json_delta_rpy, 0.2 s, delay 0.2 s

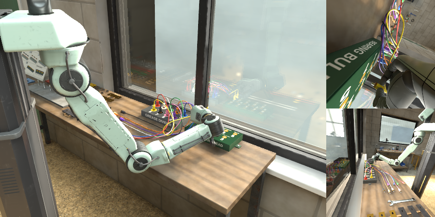R 667 332 83, 66 71 -24, -73 68 0, 0, tips 23 42 129, 24 68 131, 8 55 76, -14 52 67. Base. Camera 182 -883 742, 19 88 -44, 98 -21 0

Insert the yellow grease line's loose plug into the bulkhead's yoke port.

{"arm": {"position": {"x": -0.8, "y": 1.0, "z": -0.2}}}
